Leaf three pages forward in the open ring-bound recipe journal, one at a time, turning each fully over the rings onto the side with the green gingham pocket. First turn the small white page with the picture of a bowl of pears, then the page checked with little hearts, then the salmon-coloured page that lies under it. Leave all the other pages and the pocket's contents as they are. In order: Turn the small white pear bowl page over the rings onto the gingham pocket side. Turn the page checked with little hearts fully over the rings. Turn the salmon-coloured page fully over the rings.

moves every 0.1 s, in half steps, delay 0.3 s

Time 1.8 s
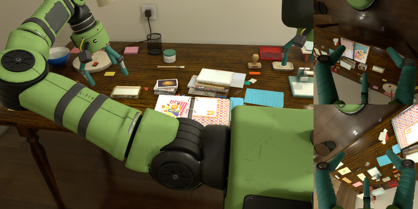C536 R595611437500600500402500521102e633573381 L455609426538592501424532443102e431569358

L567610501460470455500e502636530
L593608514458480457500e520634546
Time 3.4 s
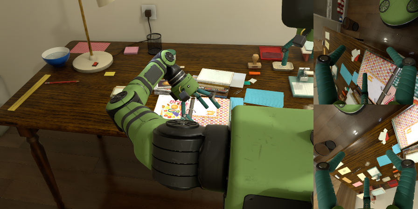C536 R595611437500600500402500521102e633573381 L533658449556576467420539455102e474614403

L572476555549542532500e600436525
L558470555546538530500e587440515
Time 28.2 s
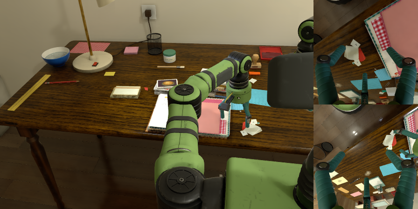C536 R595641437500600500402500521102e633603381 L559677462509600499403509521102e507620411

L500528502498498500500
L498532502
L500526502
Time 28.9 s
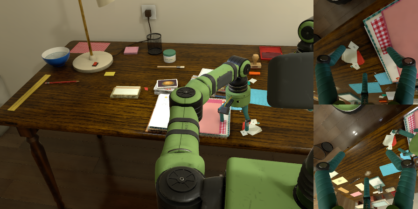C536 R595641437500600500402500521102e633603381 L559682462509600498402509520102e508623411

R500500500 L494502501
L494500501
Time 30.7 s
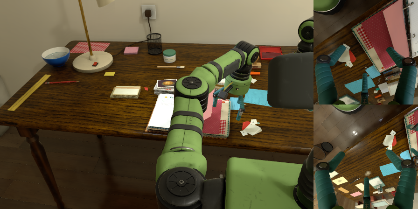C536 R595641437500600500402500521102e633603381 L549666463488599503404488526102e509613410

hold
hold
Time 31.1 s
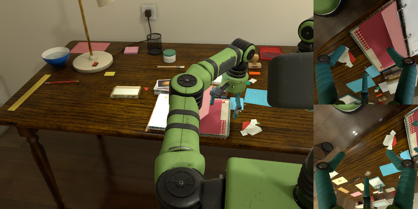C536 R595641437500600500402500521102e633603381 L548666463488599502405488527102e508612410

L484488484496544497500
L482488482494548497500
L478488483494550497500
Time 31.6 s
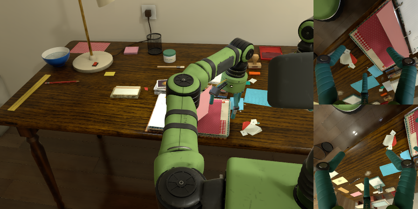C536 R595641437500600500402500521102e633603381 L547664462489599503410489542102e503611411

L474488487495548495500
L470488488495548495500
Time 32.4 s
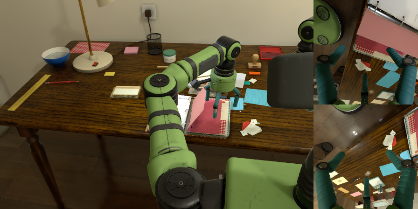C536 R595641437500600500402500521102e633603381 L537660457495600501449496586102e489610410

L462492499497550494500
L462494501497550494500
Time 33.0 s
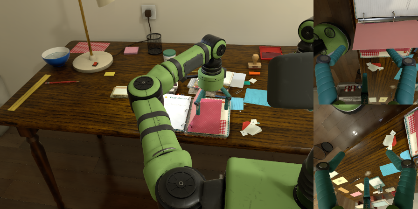C536 R595641437500600500402500521102e633603381 L529658457500600500485500599102e479611408

L458500532499540494500
L463502541499526496500
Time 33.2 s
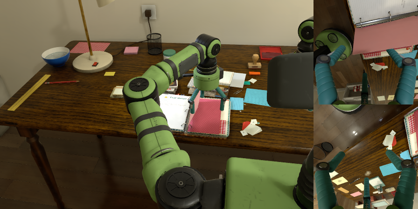C536 R595641437500600500402500521102e633603381 L526658457501600500499500600102e477611407

L465506541e510496503
L454510536502504500500
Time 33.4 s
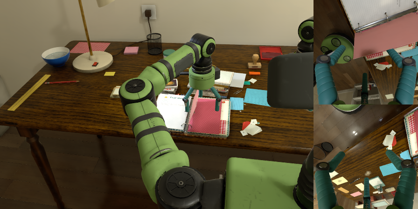C536 R595641437500600500402500521102e633603381 L522657459502600500512500599102e476612407

L437516530504500499500
L425524524508500497500
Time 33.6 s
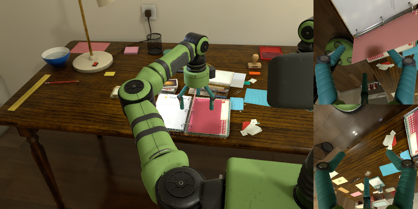C536 R595641437500600500402500521102e633603381 L519658462504600499519500598102e477612407

L422536518509500495500
L429546515511500494500
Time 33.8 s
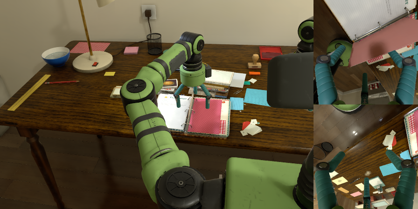C536 R595641437500600500402500521102e633603381 L516659465504600500520500598102e476612407

L437552512512500496500
L447558511511498494500
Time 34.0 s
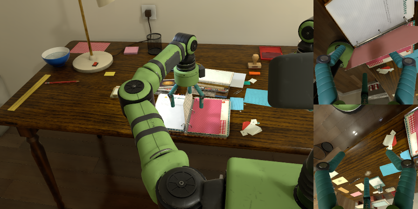C536 R595641437500600500402500521102e633603381 L510661467504600501520498598102e472613405

L457558508511498494500
L467558506511498494500
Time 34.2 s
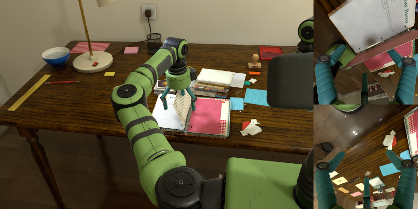C536 R595641437500600500402500521102e633603381 L504664468506600505520494598102e468616404

L476552503
L484542502506500497500
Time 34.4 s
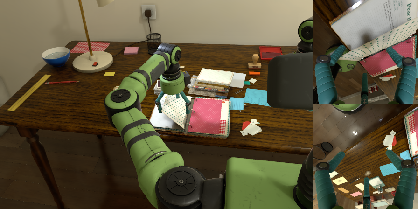C536 R595641437500600500402500521102e633603381 L499670470508599508519490598102e464618402

L488532502
L492520503
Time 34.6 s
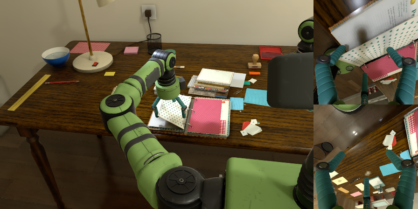C536 R595641437500600500402500521102e633603381 L497674470509599511519488597102e461620400

L490510501
L490502503
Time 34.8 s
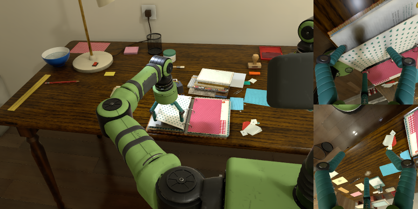C536 R595641437500600500402500521102e633603381 L496677470510599512519486597102e460622400

L488500502
L490496501
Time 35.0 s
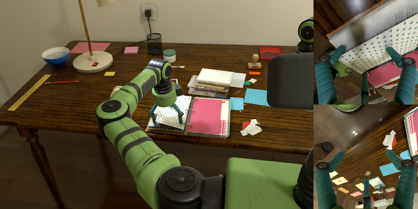C536 R595641437500600500402500521102e633603381 L495679470510599512519486597102e460622400

L492496501
L494494501
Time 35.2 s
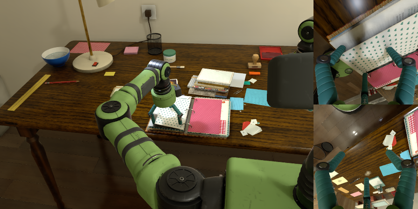C536 R595641437500600500402500521102e633603381 L494679470510599512519486597102e460623399

hold
hold
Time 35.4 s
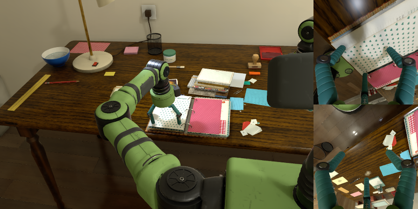C536 R595641437500600500402500521102e633603381 L493679470510599512519486597102e460622399

hold
hold
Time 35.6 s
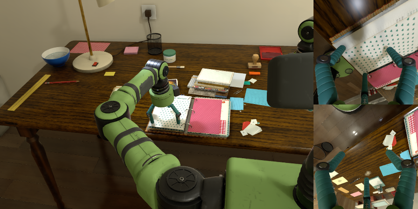C536 R595641437500600500402500521102e633603381 L493678471510599512519486597102e459622399

L502486500e500488502
L501470496e498480498
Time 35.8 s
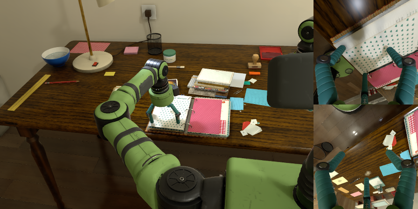C536 R595641437500600500402500521102e633603381 L493678471510599512519486597102e459622399

L504446487
L503428475
L505414463
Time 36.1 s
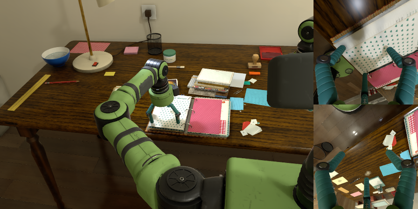C536 R595641437500600500402500521102e633603381 L493677471510599512519486597102e459621399

L506408455
L506412455
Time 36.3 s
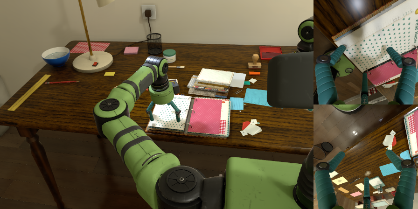C536 R595641437500600500402500521102e633603381 L493673470510599512519486597102e458619398

L505420461
L505436473
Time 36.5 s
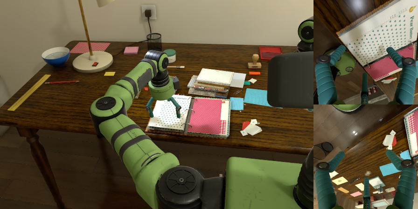C536 R595641437500600500402500521102e633603381 L493666467510599513519486597102e456616397

L502452484
L501472492
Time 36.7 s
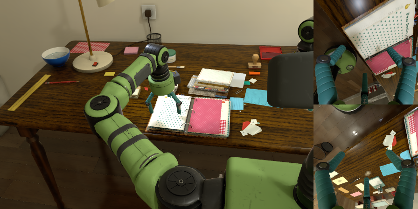C536 R595641437500600500402500521102e633603381 L494657462510599513519485597102e454614395

hold
hold
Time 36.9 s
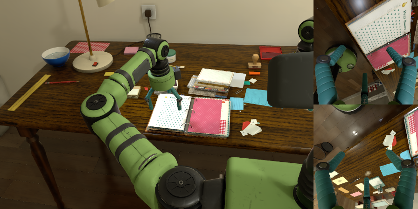C536 R595641437500600500402500521102e633603381 L494653461510599513519485597102e454612395

hold
hold
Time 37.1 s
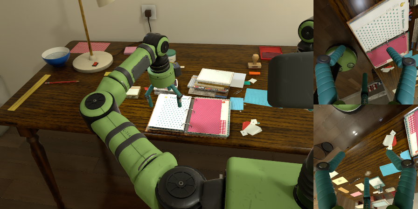C536 R595641437500600500402500521102e633603381 L494651460510599513519486597102e454612395

hold
hold
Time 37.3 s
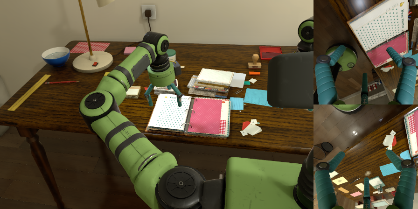C536 R595641437500600500402500521102e633603381 L494651460510599512519486597102e454612395

hold
hold
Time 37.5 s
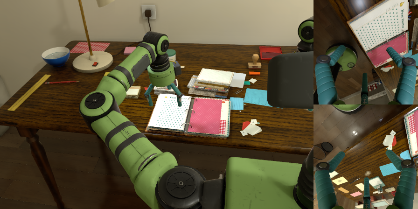C536 R595641437500600500402500521102e633603381 L494651460510599512519486597102e454612395

hold
hold
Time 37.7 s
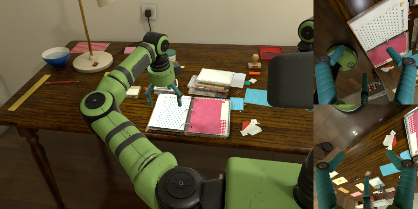C536 R595641437500600500402500521102e633603381 L494651460510599512519486597102e454612395

hold
hold
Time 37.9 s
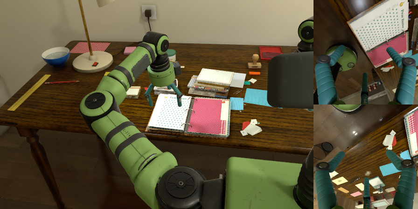C536 R595641437500600500402500521102e633603381 L494651460510599512519486597102e454612395

done
